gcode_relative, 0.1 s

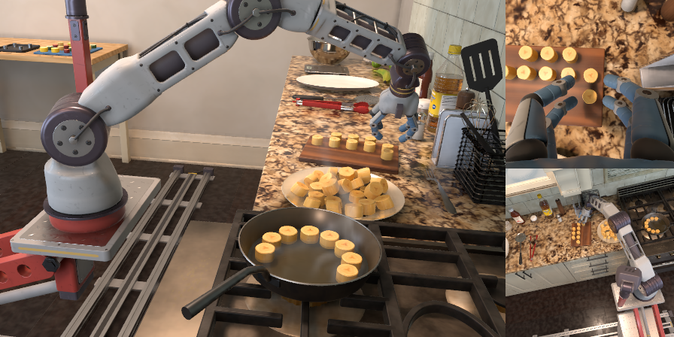R 978 352 1004, 3 49 -87, 100 -8 -1, 41, tips 18 -28 147, 18 28 146, -18 28 146, -18 -28 146. Base. Camera 743 -868 1398, -10 91 -40, 99 12 3

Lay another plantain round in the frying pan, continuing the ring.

G91 G1 X0.2 Y0.5 Z-0.5 A0.0 B0.0 C0.0 S40.9
